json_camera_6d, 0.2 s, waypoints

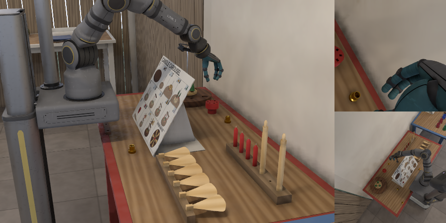R 176 -132 1514, 5 94 33, 84 -22 49, 26, tips 13 20 104, 20 59 105, 5 59 105. Base. Camera 594, -2 -94 -34
{"arm": {"position": [0.176, -0.132, 1.514], "rotation": [-0.534, -0.256, 0.806, 0.844, -0.219, 0.489], "gripper": 0.026, "thumb": [0.013, 0.020, 0.104], "index": [0.020, 0.059, 0.105], "middle": [0.005, 0.059, 0.105]}, "base": [0.000, 0.000, 0.000]}

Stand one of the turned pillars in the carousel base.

{"arm": {"position": [0.176, -0.131, 1.514], "rotation": [-0.534, -0.256, 0.806, 0.844, -0.219, 0.489], "gripper": 0.027, "thumb": [0.013, 0.020, 0.104], "index": [0.020, 0.059, 0.105], "middle": [0.005, 0.059, 0.105]}, "base": [-0.004, -0.050, 0.000]}
